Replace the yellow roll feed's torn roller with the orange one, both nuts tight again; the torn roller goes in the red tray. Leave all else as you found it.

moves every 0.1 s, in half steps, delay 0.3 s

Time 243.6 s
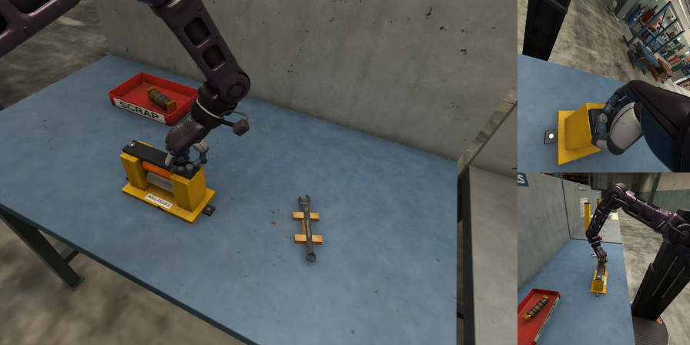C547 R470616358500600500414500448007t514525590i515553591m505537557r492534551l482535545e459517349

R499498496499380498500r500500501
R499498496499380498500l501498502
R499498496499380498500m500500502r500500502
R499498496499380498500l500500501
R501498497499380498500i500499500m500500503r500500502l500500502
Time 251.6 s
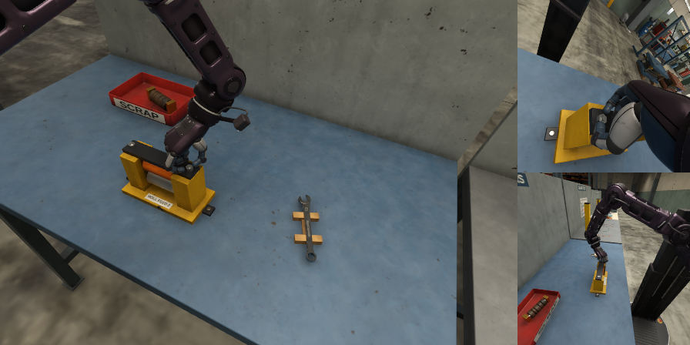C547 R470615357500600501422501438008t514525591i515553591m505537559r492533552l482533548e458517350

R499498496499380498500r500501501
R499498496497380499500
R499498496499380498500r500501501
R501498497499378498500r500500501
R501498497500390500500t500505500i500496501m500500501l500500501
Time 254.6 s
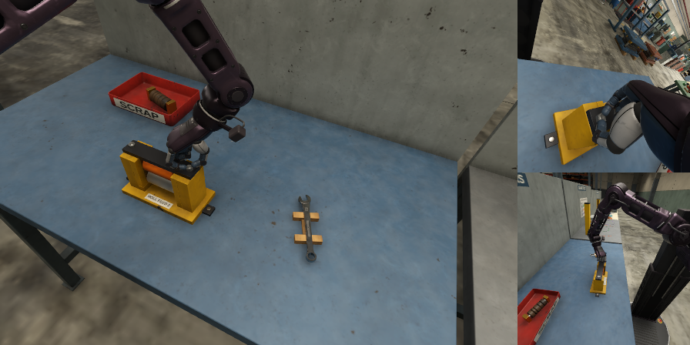C547 R470615358500600500401500485003t514528590i515549592m506537553r492535547l482535543e459517349

R499500496500594500500t501503499i501497498e523476454
R499500496t500499500i500501500r500499500
R497500499500484500500t500497500i500502500r500499500
R494500500500428500500t500496501i500503500
R494500500499392498500t500497500
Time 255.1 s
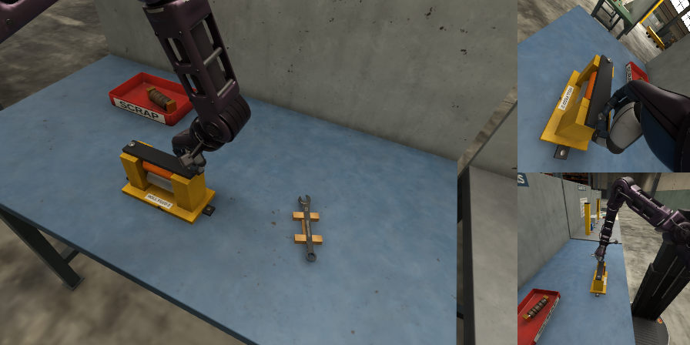C547 R471615358500600500428500569003t515528590i515549592m506537553r491536547l482536543e465511339

R493500498499380498500t499500500i499503500m500500502r500500501l500500501
R495500497499380498500t500501500m500500505r500499503l500499503
R495498497498378501500m500499506l501498505
R495498497498378501500m500499506r500499505l500499503
R494500496497378499500m500500504r500500504l501498503
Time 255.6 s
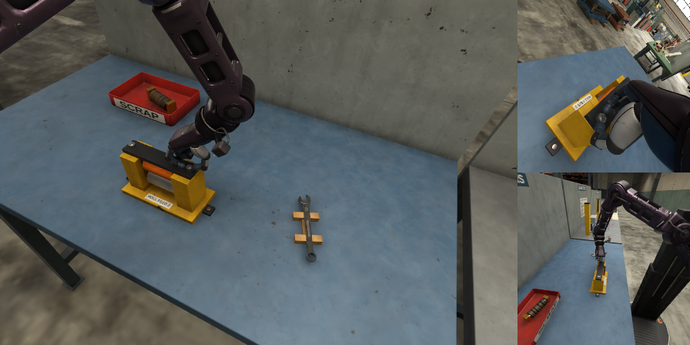C547 R471616358501600501400500507008t514525590i515553592m506537554r491535548l482535543e462515344

R496500495499380498500m500500503l500499502
R496500495499380498500r500500502l501499502
R499498496499380498500r500500502
R499498496499380498500l500500501
R499498496499378498500
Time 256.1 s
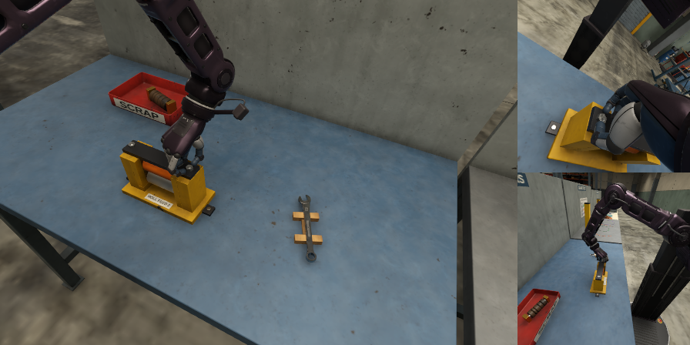C547 R470616357500600500443500418008t515525590i514554592m506536562r492534554l482533549e455517352

R499498496499378498500
R499498498499378498500
R501498497499380498500t500499500i500498499
R499498498500408500500i501494499
Ri501495500
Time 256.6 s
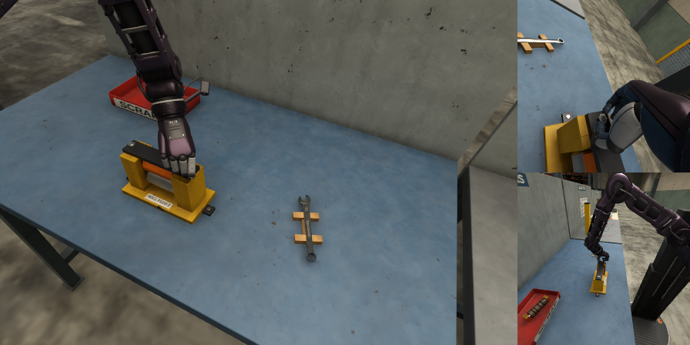C547 R471616357501600501542500409007t515525590i514554592m506536562r492534555l482533550e445511355

R497500499i501495500
R499500498500502500500t500501500i500499499
R500500500500530500500t500504499i500497498m500500499r500500499l500500499
R498498501499574498500t501507498i501495497m500500497r500500497l501500498
R496500499500608500500i501495497
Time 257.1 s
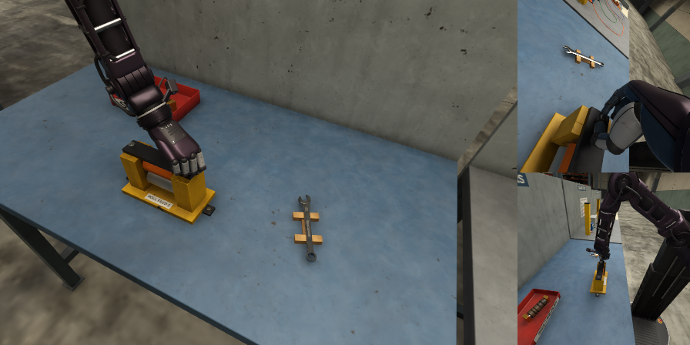C547 R471616357500600501581500441006t515524590i515550592m506536562r492534555l482533550e434508358

R494500500501622502500t501506498i501494497m500500497l501501498
R494500500501622502500m500500497r500500498l501500498
R494500500501622502500r500500498
R494500502500624500500i501493497m500500497r500500498l500500498
R496502501500624500500r500500498l500500498
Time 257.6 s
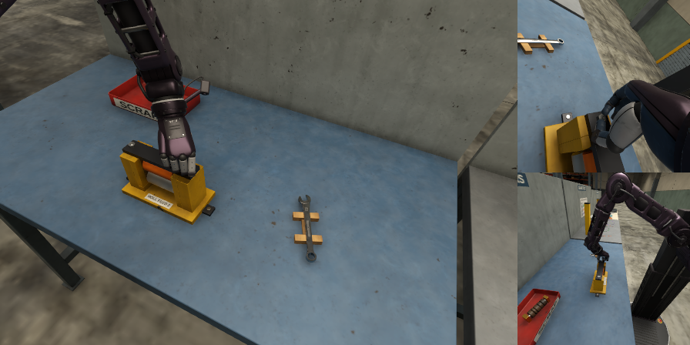C547 R471615357501600500522500402003t515528590i515550591m506536559r492534552l482533548e445511355

R498502501500624500500
R499502503500622500500t499506498m500500498r500501498l500500498
R499502503500622500500
R499502503500622500500
R501502502500622500500m500501499r500501499l500501499
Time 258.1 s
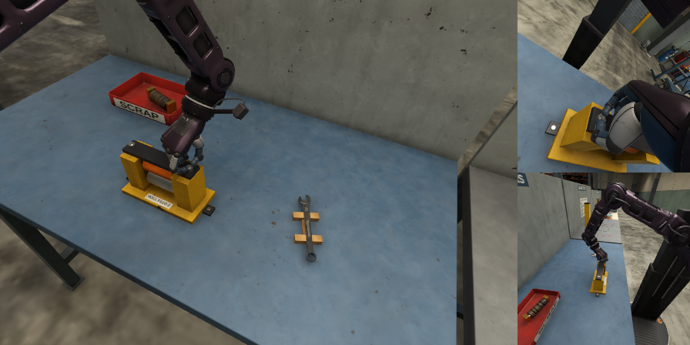C547 R470615358500600500427500431003t515527590i515549591m506536555r492533550l482533545e455517352

R500502500500622500500
R500502500500622500500
R500502500500622500500t500505498l500501500
R499502498500592500500t500503499i501497498
Rt500500501i500501500l500499500
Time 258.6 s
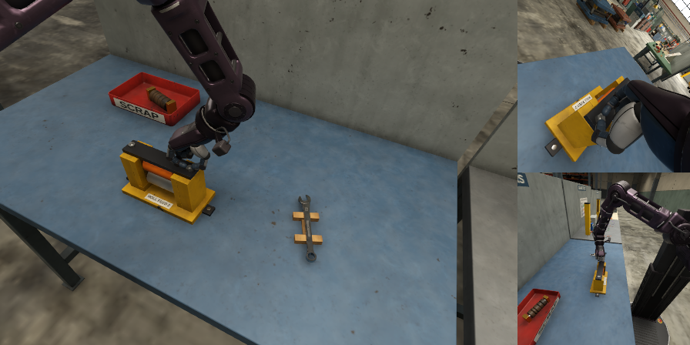C547 R471615358500600501404500527003t515527590i515549592m506537553r492535548l482534543e461516346

R497502499497486499500t500498500i500503500l500499500
R496502499499434498500t500497500
R493500498499402498500
R492500496498392501500
R494498496497390499500i499502500m500500502r500500501l500500501
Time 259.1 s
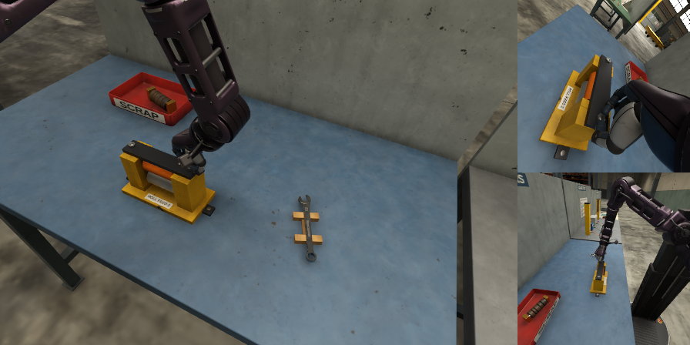C547 R471615358500600501422500563005t515526590i515551591m506537553r492535548l482534543e464511339

R497500497499390498500t500501501m500499505r500500503l501499502
R495498497500390500500m500499506r500499503l501499504
R494500496498392501500m500499506
R497498497497390499500m500500504r500498503
R497500497499390498500m499500503l500500501
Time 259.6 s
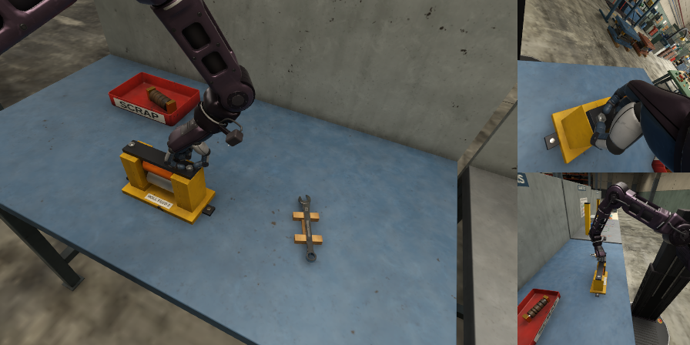C547 R471616358500600501403501476008t515525590i515553592m506537556r492535550l482533545e460517348

R497500497499392498500r500499502l500500501
R496500495499392498500i500499500r500501503l500500503
R497498497500418500500t500504500i501495500
R497498499500458500500
Ri501495500
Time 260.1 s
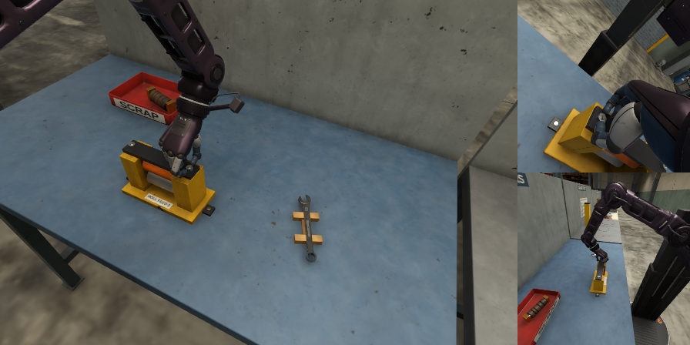C547 R470616357500600500461500408007t515525590i515554592m505536562r492533553l482533548e453517353

Rt500498500i500499500
R499498498500530500500t500500499i500497498
R497498499500572500500t501503498i501495497m500500498r500500498l500500498
R498500501500602500500t501506497i501493496m501500497l501500498
R499502503500614500500i501495497r500500497
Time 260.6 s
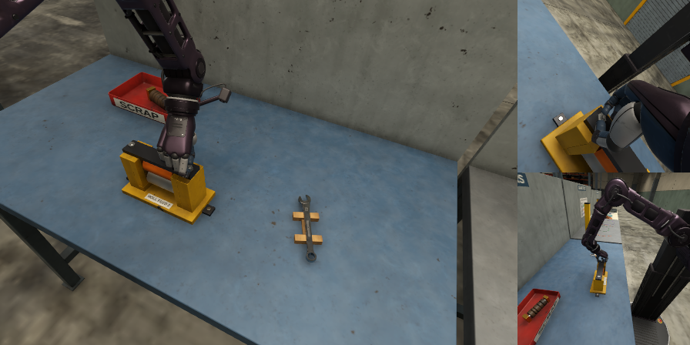C547 R470616357500600500487500401004t514527591i515550592m505536562r492534555l482533550e450515354

R501500502500616500500t501507497i501494497m500500497l501500498
R501500502502616499500m500500497r500500498
R500500500502614499500r500500498l500500498
R502500499500616500500i501493497m500500497r500500498l500500498
R502500499500590500500
